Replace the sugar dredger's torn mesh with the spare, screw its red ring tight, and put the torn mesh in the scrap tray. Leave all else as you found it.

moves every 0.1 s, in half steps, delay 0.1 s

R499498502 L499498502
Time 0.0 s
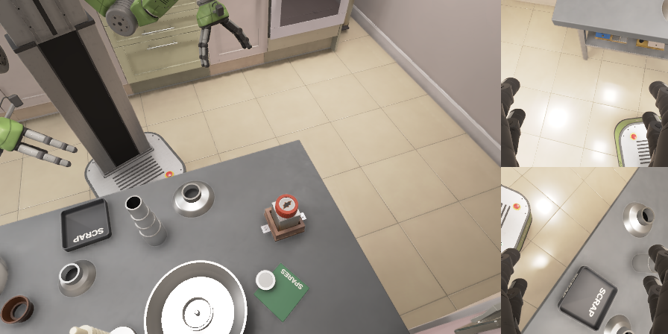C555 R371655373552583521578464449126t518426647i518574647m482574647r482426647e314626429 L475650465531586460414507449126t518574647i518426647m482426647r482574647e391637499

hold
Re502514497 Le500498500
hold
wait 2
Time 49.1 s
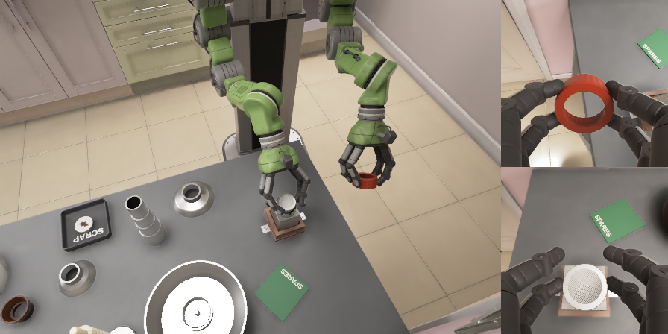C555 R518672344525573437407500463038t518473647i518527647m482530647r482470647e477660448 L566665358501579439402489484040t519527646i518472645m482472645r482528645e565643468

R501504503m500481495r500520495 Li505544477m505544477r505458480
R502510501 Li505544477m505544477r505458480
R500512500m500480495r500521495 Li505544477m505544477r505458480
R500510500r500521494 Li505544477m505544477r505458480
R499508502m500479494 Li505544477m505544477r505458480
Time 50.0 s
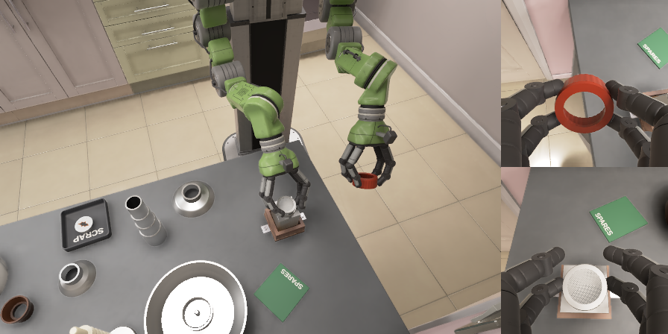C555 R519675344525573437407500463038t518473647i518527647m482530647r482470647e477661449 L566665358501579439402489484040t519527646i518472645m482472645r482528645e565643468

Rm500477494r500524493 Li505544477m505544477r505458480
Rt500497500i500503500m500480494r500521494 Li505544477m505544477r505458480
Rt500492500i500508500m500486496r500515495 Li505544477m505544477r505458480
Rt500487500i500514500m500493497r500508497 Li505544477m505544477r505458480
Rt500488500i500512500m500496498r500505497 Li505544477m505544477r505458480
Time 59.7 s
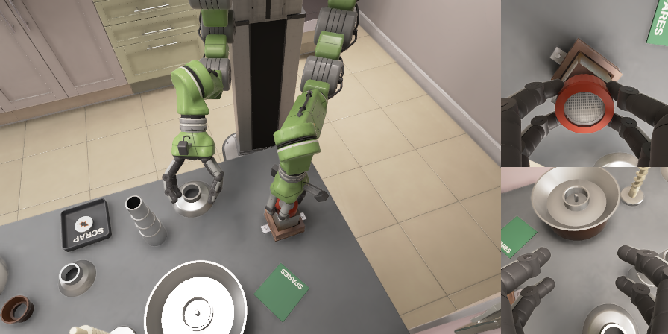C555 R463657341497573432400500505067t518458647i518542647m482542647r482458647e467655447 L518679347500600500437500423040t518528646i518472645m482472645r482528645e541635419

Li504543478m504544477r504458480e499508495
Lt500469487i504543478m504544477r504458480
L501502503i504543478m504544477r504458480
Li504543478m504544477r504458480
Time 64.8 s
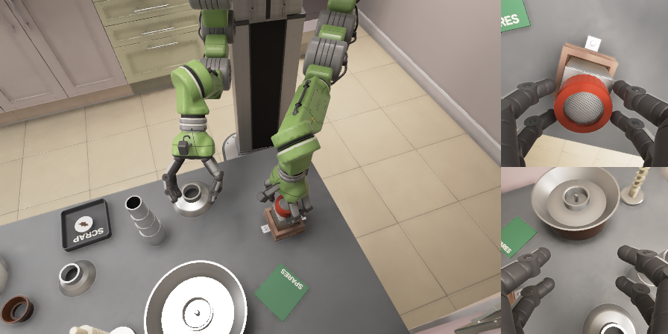C555 R463656341497573432400500505067t518458647i518542647m482542647r482458647e467655447 L518679347500600500434500576057t518536647i518463647m482463647r482537646e542622421

L501498503500394500500e501498498
L501498503500412500500
L501498503500432500500
L502498504500462500500
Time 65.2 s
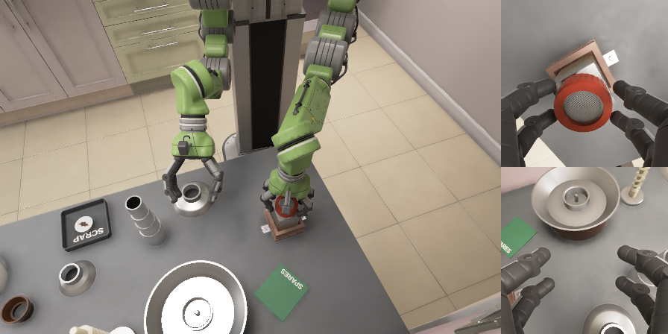C555 R463656341497573432400500505067t518458647i518542647m482542647r482458647e467655447 L518679347500600500401500513057t518536647i518463647m482463647r482537646e542621420

hold
hold
hold
Lt500494500i500506500m500506500r500495501
Lt500488500i500511500m500511500r500489501
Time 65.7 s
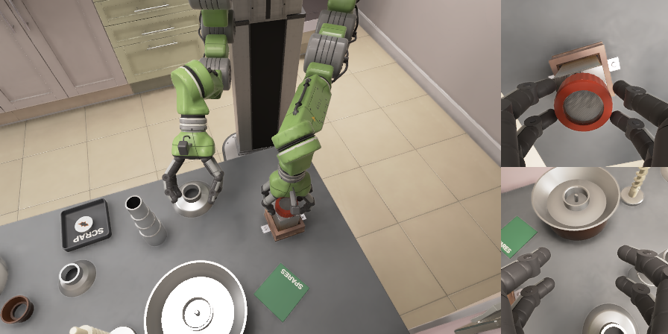C555 R463656341497573432400500505067t518458647i518542647m482542647r482458647e467655447 L518679347500600501400500496057t518536647i518463647m482463647r482537646e542620420

Lt500488500i500512500m500512500r500488501
Lt500498500i500500499m500506500r500495500
Lt500492497i500511497m500511497r500491497
Lt500479492i500530489m500529489r500473489
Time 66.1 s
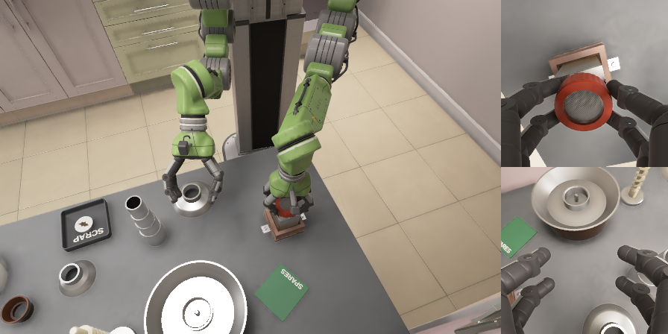C555 R463656341497573432400500505067t518458647i518542647m482542647r482458647e467655447 L518679347500600501400500496046t518529648i518468647m482469648r482529647e542620420

Lt500468486i500545479m500544478r500458479
Lt500465484i500549475m500548474r500455476
L501498503500510500500i500548476m500547475
L501496503500530500500i500547476r500456477
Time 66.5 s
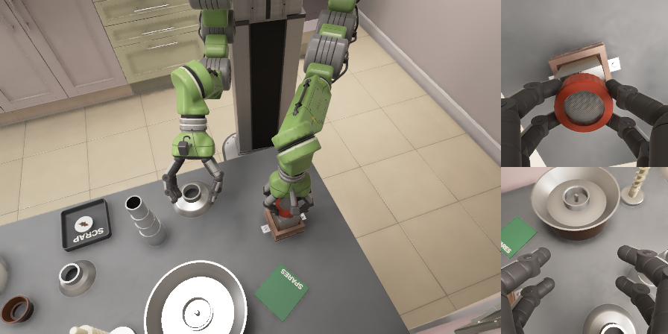C555 R463657341497573432400500505067t518458647i518542647m482542647r482458647e467655447 L518679347500600501400500496041t519527646i518470646m482472646r482527646e542620421

Re499498497 L502496504500556500500e499516497
L502498504499580502500
L501500503499594502500
L501498503499600502500
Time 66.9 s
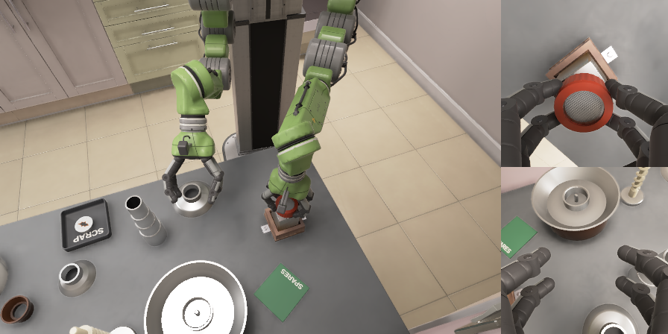C555 R463656341497573432400500505067t518458647i518542647m482542647r482458647e467655447 L518679347500600500408500540040t520527646i518470646m482472646r482527646e542623420

L500498504500600500500
L501498503500600500500
L501498503502600501500
L501498503501602503500
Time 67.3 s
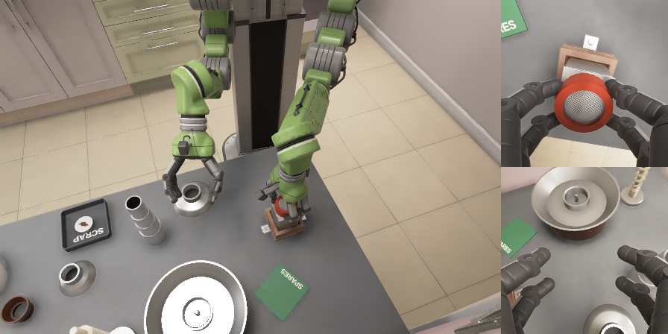C555 R463656341497573432400500505067t518458647i518542647m482542647r482458647e467655447 L518679347501600500457500590040t520527646i518470646m482472646r482527646e541626420

L501498503501596503500
L501498503499584502500
L501498503499574502500
L500498504500568500500
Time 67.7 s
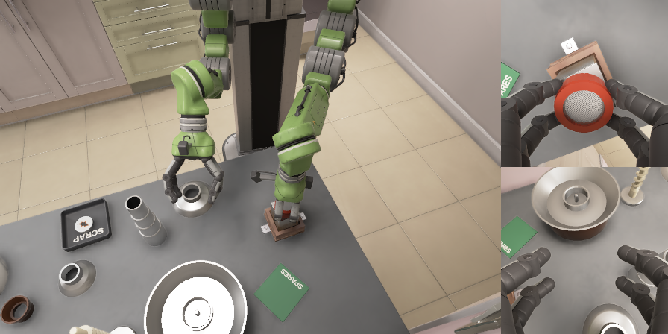C555 R463656341497573432400500505067t518458647i518542647m482542647r482458647e467655447 L518679347500600500520500598040t520527646i518471646m482472646r482527646e541628420

L501498503500566500500
L501498503499566502500
L501498503501566503500
L500498504502566501500
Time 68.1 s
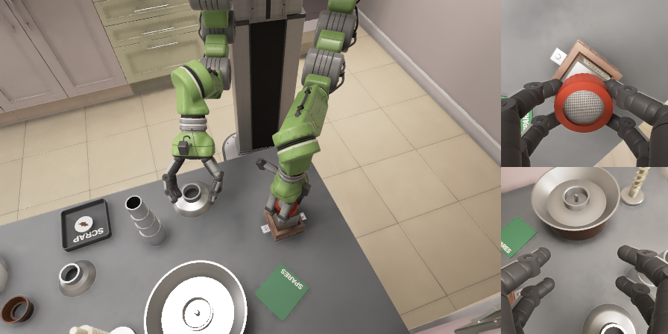C555 R463657341497573432400500505067t518458647i518542647m482542647r482458647e467655447 L518679347500600500563500578040t520527646i518471646m482472646r482527646e541630419

L500498504500564500500
L500498504499566502500
L500498504501566503500
L500498504502566501500i501547476m501546476r501456477
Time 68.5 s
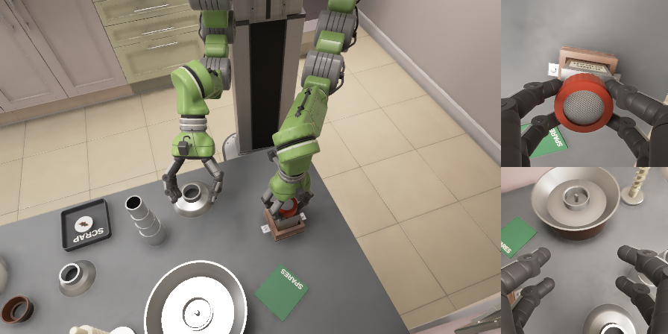C555 R463657341497573432400500505067t518458647i518542647m482542647r482458647e467655447 L518679347500600500591500541040t520527646i518471646m482472646r482527646e541631419

L501498503500566500500i501547476m501546476r501456477
L500498504500566500500i501547476m501546476r501456477
L501498505501566503500t498466485i501547476m501546476r501456477
L501498505501564503500i501547476m501546476r501456477
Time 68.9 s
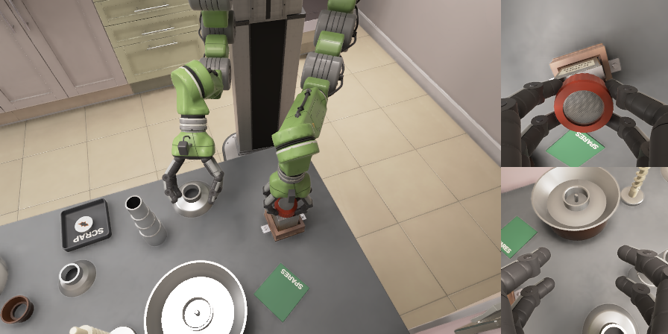C555 R463657341497573432400500505067t518458647i518542647m482542647r482458647e467655447 L518679347501600500600499495040t520527646i518471646m482472646r482527646e541632419

L502498504502564501500i502547476m502546476r502456478
L500498504500566500500i502547476m502546475r502456477
L500498504500566500500i502547476m502546475r502456477
L501498505502566501500i502547476m502546475r502456477
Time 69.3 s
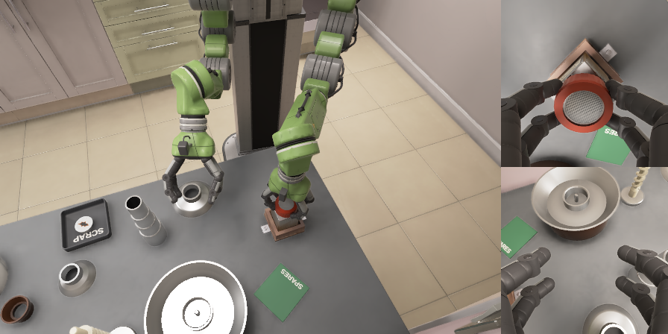C555 R463657341497573432400500505067t518458647i518542647m482542647r482458647e467655447 L518679347501600500587500451041t519527646i518471646m482472646r482527646e541633419

L501498505502566501500i502547476m502546476r502456477
L501498505502566501500i502547476m502546476r502456478
L501498505502566501500i502547476m502546476r502456478
L500498504502566501500i502547476m502546475r502456477
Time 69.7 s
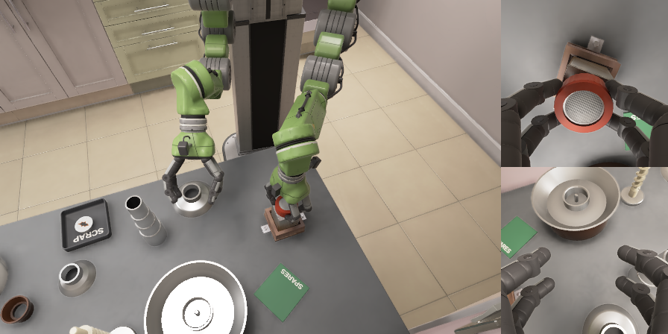C555 R463657341497573432400500505067t518458647i518542647m482542647r482458647e467655447 L518679347501600500561500421040t519527646i518471646m482472646r482527646e541634419

L501498505502568501500i502547476m502546476r502456477
L500498507502570501500i502547476m502545476r502456477
L502498504500488500500i502547476m502545476r502456477
Li502547476m502544477r502456477
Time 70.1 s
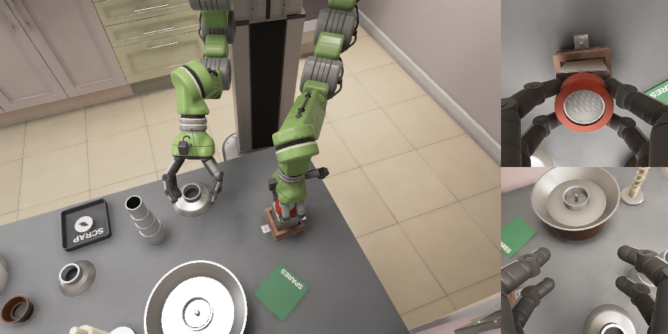C555 R463657341497573432400500505067t518458647i518542647m482542647r482458647e467655447 L518679347501600500522500402040t521526646i518471646m482473646r482527646e541635418

Li502547476m502544476r502457477
Lt498466484i502546476m502545476r502457477
Li502546476m502545476r502457477
L502496504500500500500i502546476m502545476r502457477
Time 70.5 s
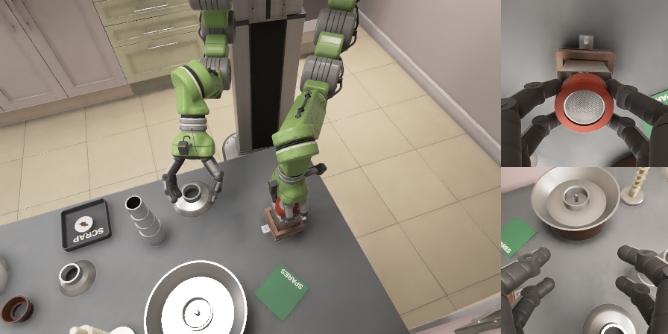C555 R463657341497573432400500505067t518458647i518542647m482542647r482458647e467655447 L518680347501600500536500407041t520527646i518471646m482473646r482526646e541634418

L502496504500508500500i502546476m502545476r502457477
L502496504500518500500i502546476m502545476r502457477
L501496503500520500500i502547476m502545476r502457477
L501498503500518500500i503547476m503545476r503457477
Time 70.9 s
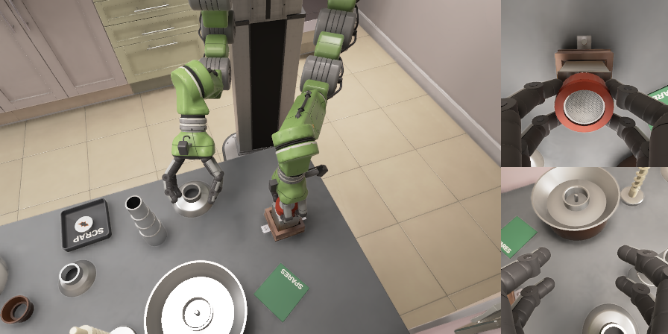C555 R463656341497573432400500505067t518458647i518542647m482542647r482458647e467655447 L518679347501600500528500404040t520527646i518471646m482473646r482526646e541634418

L502498504500512500500i503547476m503545476r503457477
Li503547476m503544476r503457477
Li503547476m503544476r503456477
Li503547476m503544476r503457477
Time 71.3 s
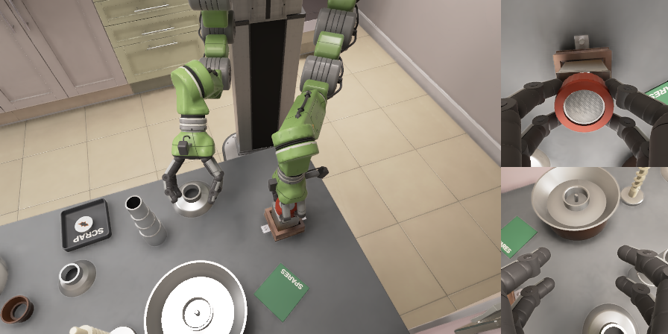C555 R463657341497573432400500505067t518458647i518542647m482542647r482458647e467655447 L518679347501600500524500403040t520527646i518471646m482473646r482526646e541634418

Lt498475491i502535486m502533486r502467487
Lt499493498i501511498m501511498r501490498
Lt500501500i500500501m500499500r500501500
Lt500501500i500499500m500499500
Lt499502500i500499500m500499500r500501500
Lt499502500i500499500m500498500r500501500
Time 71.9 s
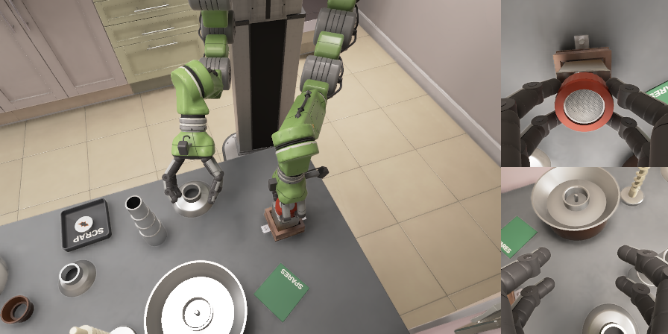C555 R463656341497573432400500505067t518458647i518542647m482542647r482458647e467655447 L518679347501600500524500403045t521529646i518468647m482471646r482529646e541634418

Lt499506500i500495500m500493500r500506500
Lt499508500i500494499m500492500r500508500
Lt499506500i500496500m500493500r500506500
Lt499502500i500499500m500497500
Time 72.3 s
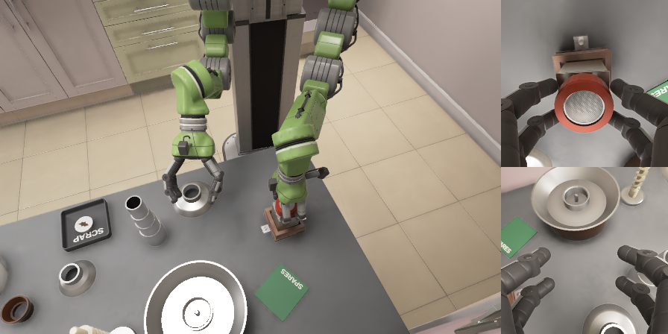C555 R463657341497573432400500505067t518458647i518542647m482542647r482458647e467655447 L518679347501600500522500403055t520535646i518464647m482466646r482534646e541634418

Li500501500
Lm500501500
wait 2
L500496504t500497500i500503500m500503500r500497500
L500494507t500491500i500509500m500508500r500491500
Lt500488500i500512500m500512500r500488500
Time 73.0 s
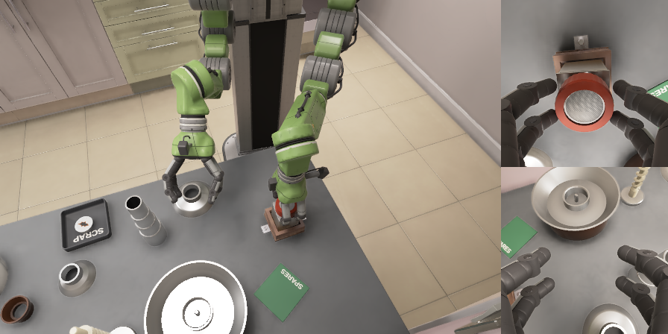C555 R463656341497573432400500505067t518458647i518542647m482542647r482458647e467655447 L518679347501600500522500402054t519535646i518465646m482465646r482535646e541634418

L502498504500504500500t500495500i500504500m500504500r500496500
L501498503500524500500t499493498i500512497m500511497r500489497
L501498503502546501500t499480492i500531488m500529489r500471489
L500498504502558501500t499469486i500545477m500543478r500456478
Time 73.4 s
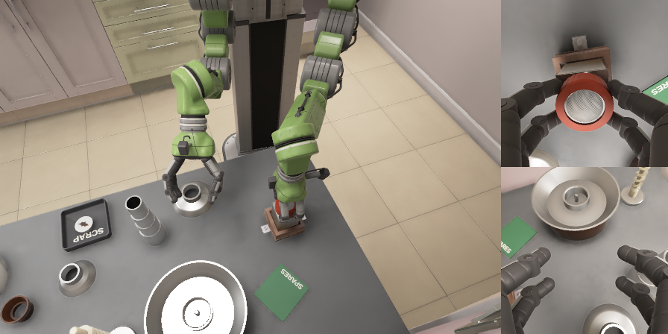C555 R463657341497573432400500505067t518458647i518542647m482542647r482458647e467655447 L518679347501600500512500401043t519529646i518471646m482472646r482529646e541634418

L500498504499560502500t499469487r500456478
L502498504500488500500t497470487m500539480
L505496503i500545477m500538481r500459479
Li500544478r500460480
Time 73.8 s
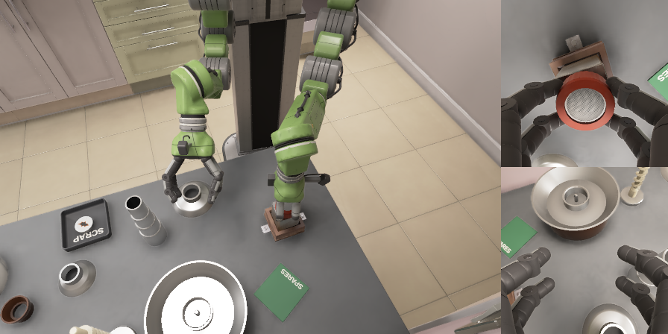C555 R463656341497573432400500505067t518458647i518542647m482542647r482458647e467655447 L517679347501600501504501400041t522528645i518471646m482475645r482526645e541634418

hold
hold
L502498504500510500500
L502498504500520500500
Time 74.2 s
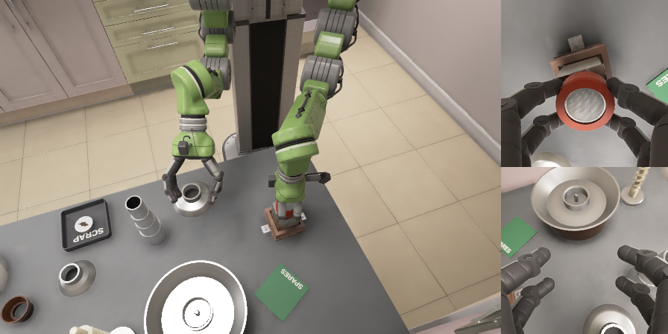C555 R463656341497573432400500505067t518458647i518542647m482542647r482458647e467655447 L518679347501600501503501400041t522528646i518471646m482475645r482526645e541634418

L502498504500522500500
L502498504500520500500
L502498504500514500500i501544478m501538482r501460480
L502498504500510500500i501545478m501538482r501460480
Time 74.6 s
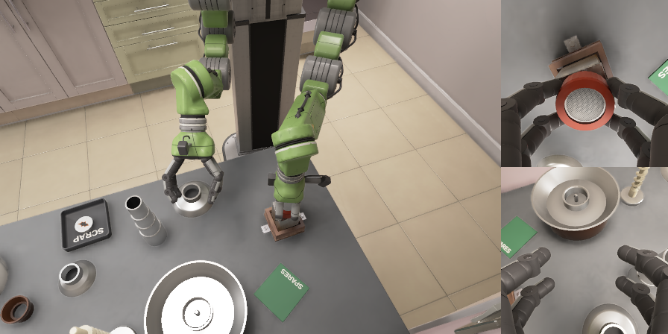C555 R463657341497573432400500505067t518458647i518542647m482542647r482458647e467655447 L517679347501600501491501400041t522528646i518471646m482475645r482526645e541634418

Li501545478m502538482r502460480
Li502545478m502538482r502460480
Lt498476491i501535485m501529488r501468487
Lt499492498i501513497m501511497r501488497
Lt500501500i500500501m500500501r500500501
Lt499502500i500499500m500499500r500501500
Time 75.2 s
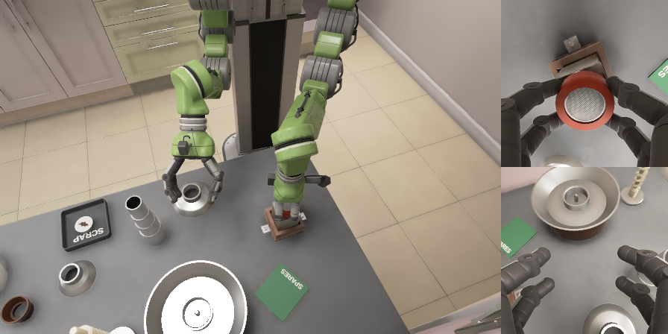C555 R463656341497573432400500505067t518458647i518542647m482542647r482458647e467655447 L517679347501600501491501400043t523529646i518470646m482474645r482527646e541634418

Lt499502500i500499500m500499500r500501500
Lt499502500i500499500m500498500r500501500
Lt499505500i500496500m500492500r500506500
Lt498511501i500491500m500485501r500511501
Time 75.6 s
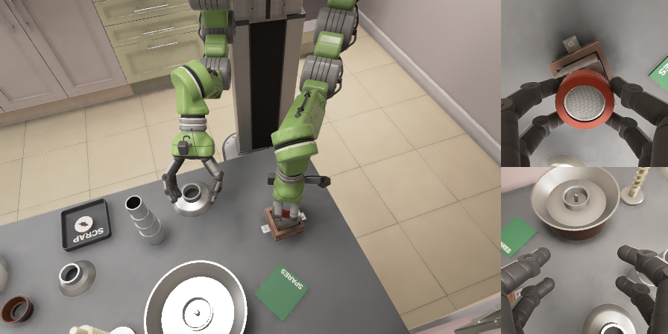C555 R463656341497573432400500505067t518458647i518542647m482542647r482458647e467655447 L517679347501600501488501401049t522532646i518467646m482473645r482529646e541634418

Lt497509501i500491500m500483501
Lt498504500i500495500m500492500
Lt498500500i500499500m500498500r500503500
Lm500502500
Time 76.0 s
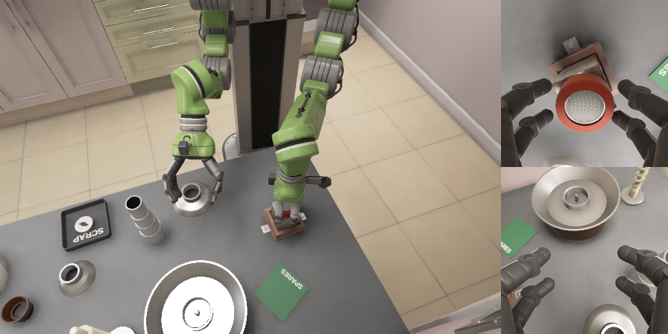C555 R463656341497573432400500505067t518458647i518542647m482542647r482458647e467655447 L518679347501600501488501401066t519541646i518459647m482458646r482540647e541634418

L502496504
L502492504
L502484504
L501472503
L502462504
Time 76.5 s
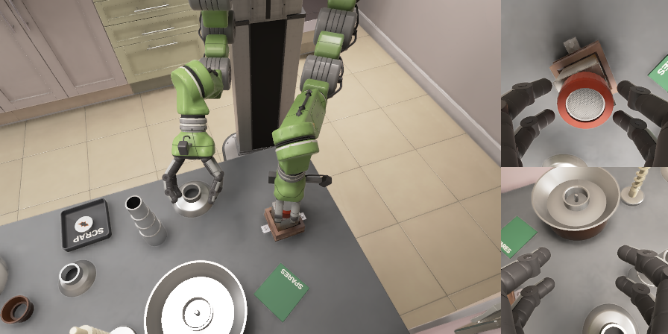C555 R463656341497573432400500505067t518458647i518542647m482542647r482458647e467655447 L518677347501600501488501401066t518541647i518459647m482460646r482540647e541634418

L507458504495500501500
L513458505491500504500
L525462512482500508500
L536464518473498510500
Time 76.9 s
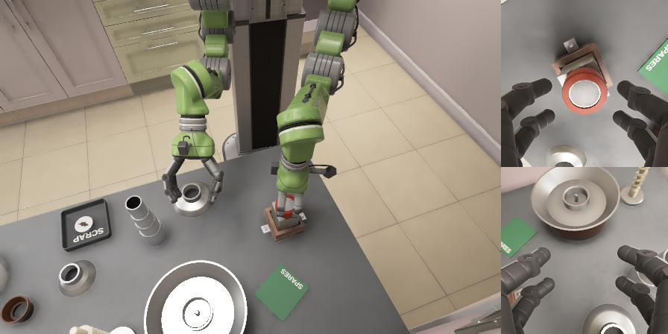C555 R463657341497573432400500505067t518458647i518542647m482542647r482458647e467655447 L519669347499600496488496401066t518541647i518459647m482460646r482540647e541632418

L542470527468500512500
L544470532465500512500
L543470538468500512500
L540470539474502508500
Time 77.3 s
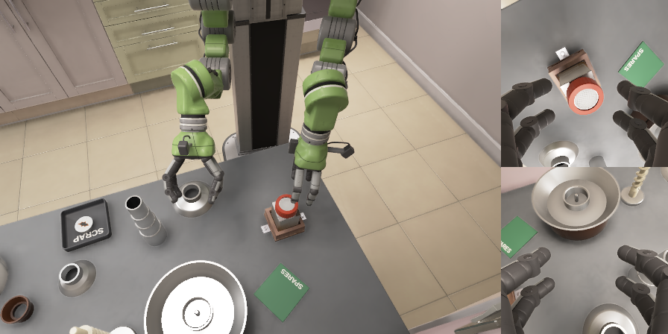C555 R463656341497573432400500504067t518458647i518542647m482542647r482458647e467654447 L527663352491596473490472405066t518541647i518459647m482460646r482540647e548646428

L531474531481502505500
L520482521489500503500
L510492510
L504496505
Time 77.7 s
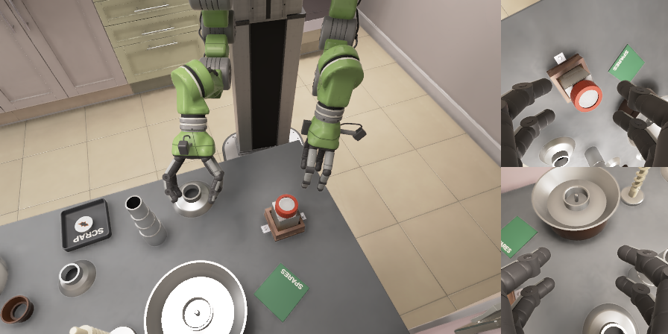C555 R463656341497573432400500505067t518458647i518542647m482542647r482458647e467655447 L533658357487591461490460409066t518541647i518459647m482460646r482540647e553653436

Le504482516
Le503484515
Le504484516
hold
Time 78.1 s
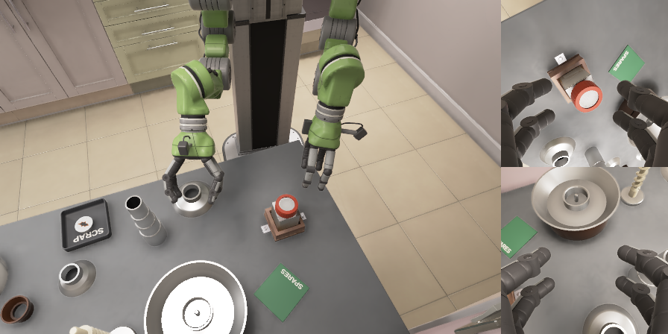C555 R463657341497573432400500505067t518458647i518542647m482542647r482458647e467655447 L533658357487591462490460409066t518541647i518459647m482460646r482540647e553653436

hold
hold
hold
hold
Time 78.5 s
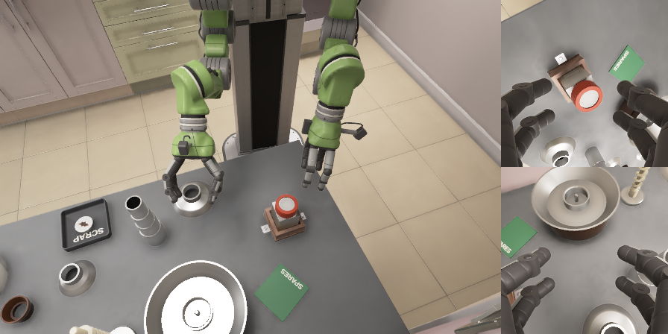C555 R463656341497573432400500505067t518458647i518542647m482542647r482458647e467655447 L533658357487592462490460409066t518541647i518459647m482460646r482540647e553652437

hold
hold
hold
hold
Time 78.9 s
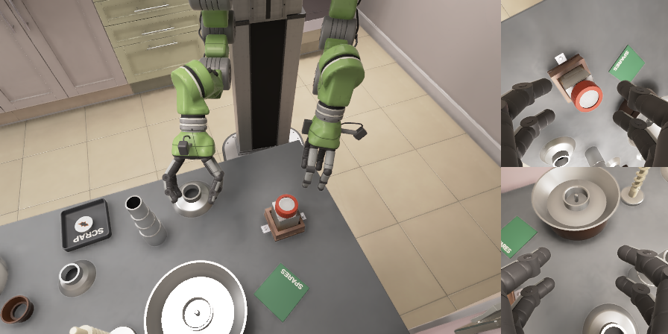C555 R463656341497573432400500505067t518458647i518542647m482542647r482458647e467655447 L533658357487592462490460409066t518541647i518459647m482460646r482540647e553652437

done
